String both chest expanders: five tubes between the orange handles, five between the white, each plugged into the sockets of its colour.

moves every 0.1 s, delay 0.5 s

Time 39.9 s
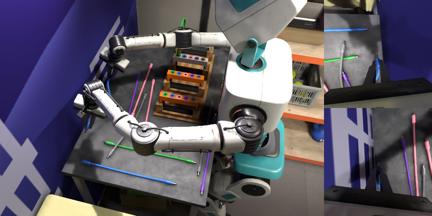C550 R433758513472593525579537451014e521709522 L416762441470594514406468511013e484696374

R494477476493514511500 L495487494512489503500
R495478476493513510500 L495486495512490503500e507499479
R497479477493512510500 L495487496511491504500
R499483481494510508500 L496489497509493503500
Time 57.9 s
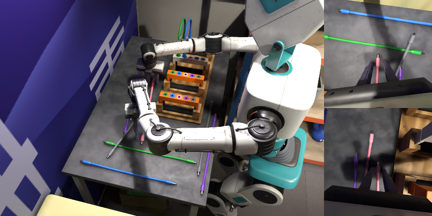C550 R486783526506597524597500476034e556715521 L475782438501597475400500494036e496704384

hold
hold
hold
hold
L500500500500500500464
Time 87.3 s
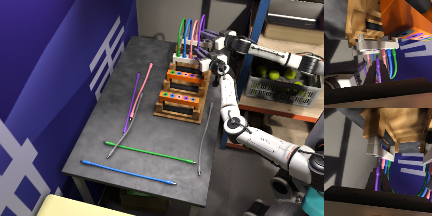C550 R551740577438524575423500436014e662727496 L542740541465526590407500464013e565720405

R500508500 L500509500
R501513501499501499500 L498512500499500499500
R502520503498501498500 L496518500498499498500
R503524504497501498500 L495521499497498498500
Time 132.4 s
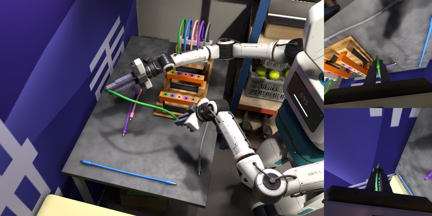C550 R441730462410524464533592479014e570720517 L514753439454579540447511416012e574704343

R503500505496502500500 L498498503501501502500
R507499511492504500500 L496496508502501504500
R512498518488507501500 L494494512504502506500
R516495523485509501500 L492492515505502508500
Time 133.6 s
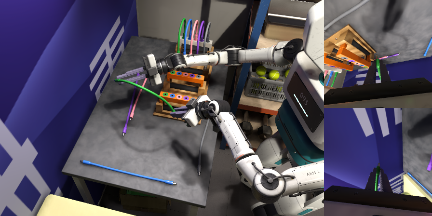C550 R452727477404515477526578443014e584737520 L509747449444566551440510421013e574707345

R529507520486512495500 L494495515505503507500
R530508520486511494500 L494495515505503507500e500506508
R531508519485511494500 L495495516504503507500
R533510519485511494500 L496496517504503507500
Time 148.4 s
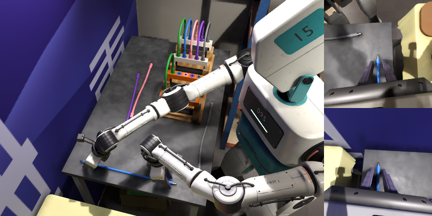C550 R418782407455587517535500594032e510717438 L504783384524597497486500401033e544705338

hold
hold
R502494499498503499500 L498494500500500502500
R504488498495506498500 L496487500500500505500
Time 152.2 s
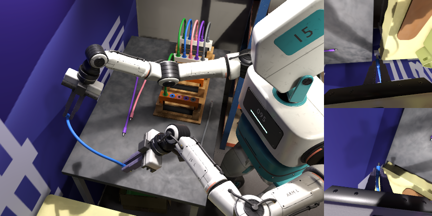C550 R411716419451583475587547485014e504701458 L464739379434575500496497400013e550686315

L500499501 B444503431
R501499500 B444504430
B447504433
B453503440
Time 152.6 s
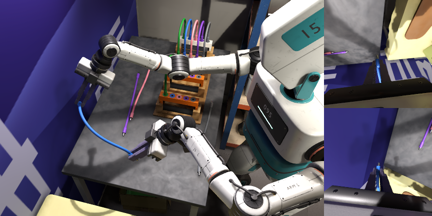C550 R425716443448583480585547476014e525702476 L473739398435575507485497401013e552686328

B461502451
R499501499 L499501499 B471501464
R498501498 B484500479
Le500497499
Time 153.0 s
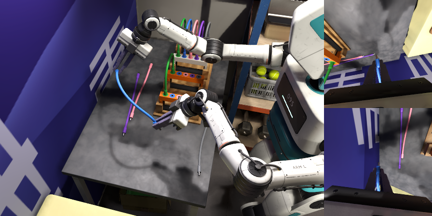C550 R460716488445583491578547459014e565702498 L498739433437575520465496406013e560686348

R497502498 L498502498
hold
hold
hold
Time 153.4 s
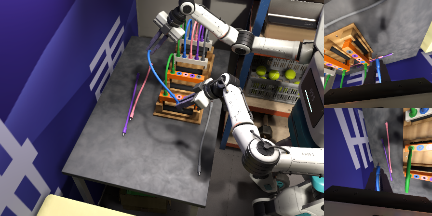C550 R488716511444583499572547449014e588702507 L517738452440575529453496412013e567686358

hold
hold
hold
R502500503497503501500 L499499503501500502500
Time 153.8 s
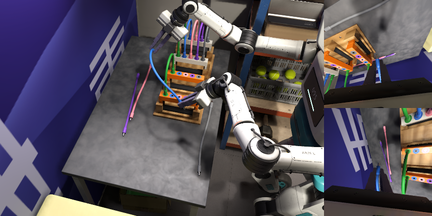C550 R488716511445583499572547449014e588701506 L517739452441575529452497412013e566685358

R503500506495506503500 L497498506502500504500
R505500509492509505500 L496497509503500505500
R507499511490511506500 L495495511504500507500
R509498512489512507500 L495495512505500508500
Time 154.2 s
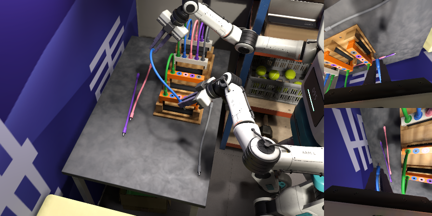C550 R488716512444583499572547449014e588701507 L517739452441575529452497412013e566685358

R510499512488512507500 L495496512505500508500
R511500511488512506500 L495497512504500508500
R512500510489512506500 L495498512504500508500
R513501508489512506500 L494498512505500507500
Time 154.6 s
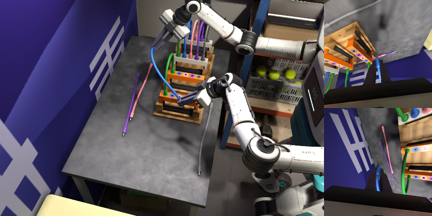C550 R489716514440580498563546437014e591708510 L516738455436570532453497412013e566686359

R515502506488512507500 L495498513505500508500
R519505504488512507500 L495500514505500508500e500508508
R523508502488511507500 L495502514505501508500e500509509
R527512500488510507500e510520498 L495503514506501509500e501513509
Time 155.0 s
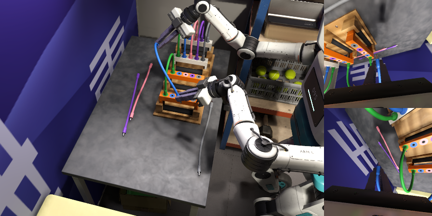C550 R494716519431572496545539420014e596719514 L514736460429560536453497412013e566689362

R530517498488509507500 L495505514506500509500
R529520494489508508500 L496504514505500508500
R524525491490506506500 L497505512504501508500
R515530485491504505500 L497505510504501507500
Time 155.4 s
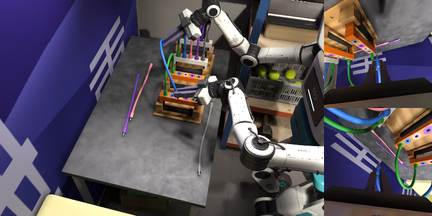C550 R503717522422563498523526406014e604732514 L511736467422547541453498412013e566693365

R510535481491503505500 L497504510505500507500
R507530484493503504500 L498503508504500505500
R504521489495502502500 L500502505502501504500
R502510494 L500501502
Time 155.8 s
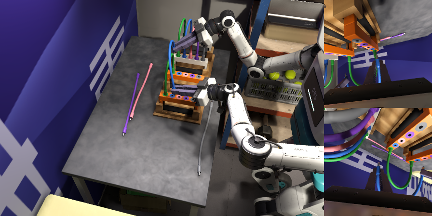C550 R514725520416554498510512401014e617749509 L509738472417535544453499412013e567700369

hold
hold
R499500500
hold
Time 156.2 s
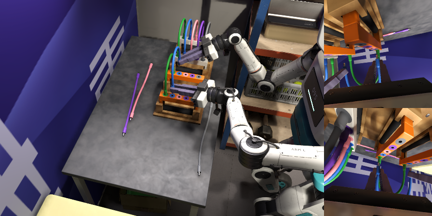C550 R518738513413548496505500400014e628760500 L509740476415524547452500412013e568705372

hold
R499500500 L499500500
L498499500
hold
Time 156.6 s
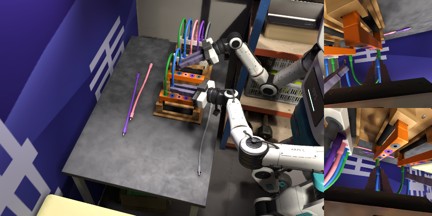C550 R519739512413548496505500400014e628760499 L509740476415524547452500412013e568705372

L500500500
hold
hold
R500502499 L500502500
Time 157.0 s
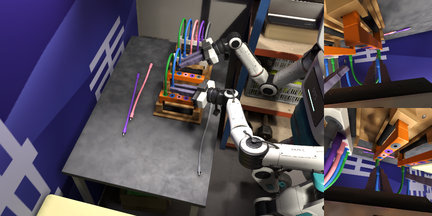C550 R518739512413549496505500400014e628760499 L508740476415524547452500412013e568705372

R500505499 L500505500
R500508499 L500508500
R500510499 L501509500
R500510499 L501509500e501503503
R500509499 L500508500e501502502
R500508500 L499508500e501503502
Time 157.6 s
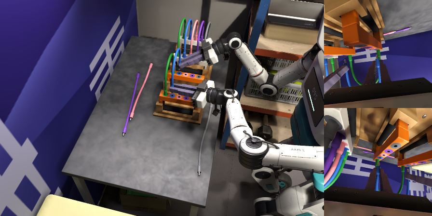C550 R518740512413549496505500400014e628760499 L508740476415524547452500412013e569706372

R500509500 L500509500
R499513500500500499500 L500512500499500498500
R499517501499500497500 L499515500
R498521502499500495500e499502496 L499520499498500496500
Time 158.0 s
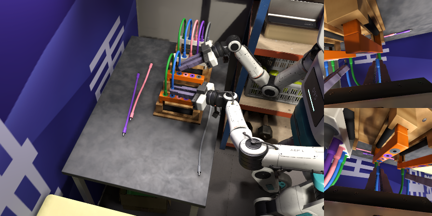C550 R518744512413548496505500400014e631762498 L508744476415524547452500412013e569707373

R498524502499500494500e499502496 L499522499498500496500
R498530502499501493500 L499526499497499494500
R498534503499501492500 L499530498
R498532503499500491500 L499531498
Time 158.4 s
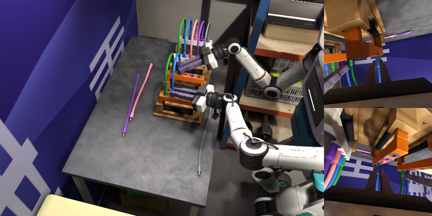C550 R518747512412548496505500400014e633762497 L508746476415524547452500412013e570709373

L499530499496500493500
hold
hold
R498524502500500492500 L499520499497500494500
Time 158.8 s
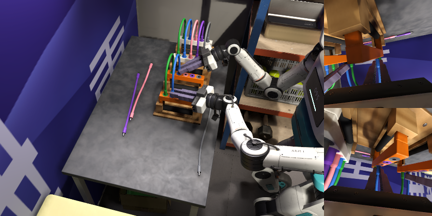C550 R518748512412548496504499400014e633763496 L508748476415523546452500412013e570711374

R498516501501500495500 L499513499498500495500e498495499
R499508500501500497500 L499505500498500497500
R499501500501500498515 L499499500499500498515
R499499500500500499500 L499498500
hold
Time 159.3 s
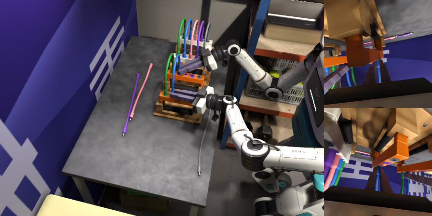C550 R518748512412547495505499400014e633763496 L508749476415523547452500412013e570711374

L499498500500500500500
hold
R500500500 L500501500
R502500500 L502500499
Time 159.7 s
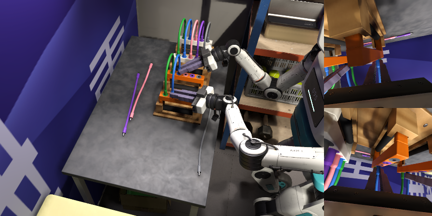C550 R518748512412548496505500400014e633764496 L508749476415524547452500412013e570710373

R510500501 L509499496
R520499502 L517496492
R523494501 L521494489499500499500
R521488500502500500500 L520493487498500499500e496490489
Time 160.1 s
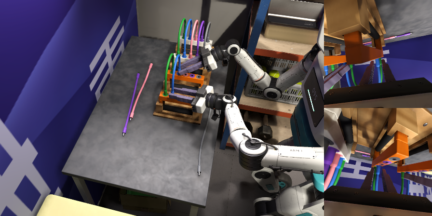C550 R518748512412548496505500400029e632763496 L508748476415524547452500412028e570710373

R515475498504499500500 L517493486495499497500e496485491
R508462495506497501508 L513493486492499495508
R501452493507496501500 L509492487491500493500
R496449493508496501500e463478519 L505493486490501492500
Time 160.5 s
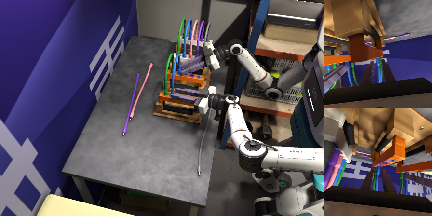C550 R524747512412548496505500400029e637764497 L513747474415524547452500412028e569709370

R490447493509495502500e459472518 L502492485488501491500
R485449492510494501500e459467517 L500491484488501491500
R478455492510493500500 L499491485488502491500
R472463492510492499500 L498492483488503490500
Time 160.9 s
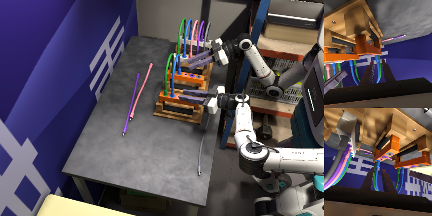C550 R529734511412547497507507400029e632760503 L520743468416533544452495412032e567702366

R464474492510492496500 L497492481489504490500
R458483493511492494500 L495492479489504490500e502476487
R456493493512491492500 L494492477488505489500
R457501493512491490500 L495492476488505489500
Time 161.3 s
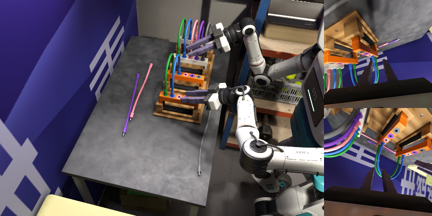C550 R524712508412547497515521403029e614746510 L521739461422550538449487415036e566691361

R461506493512491489500 L496493476490506490500
R466508492512491488500 L495494476491506491500
R472510492511492488500 L494494476491506491500
R476511491511492488500 L495494476491506491500
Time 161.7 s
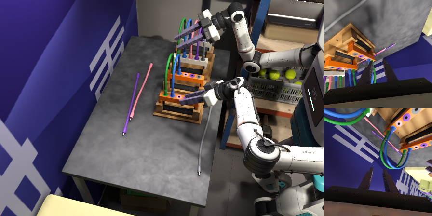C550 R508701505416554494528534410037e600728513 L519736453433567532442480421036e567681356

R481512490511492488500 L495494476492506492500
R485511490511493488500 L495495476492506493500
R491510492508495491500 L497496481494505494500
R495507495506496494500 L498497488497504496500
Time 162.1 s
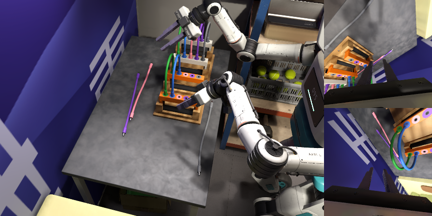C550 R492703502429570495547542423037e590710508 L517732442447580526432478430036e568677350

L499498495498502498500e501496499
L500500498
hold
R500501500 L500501500500500500500
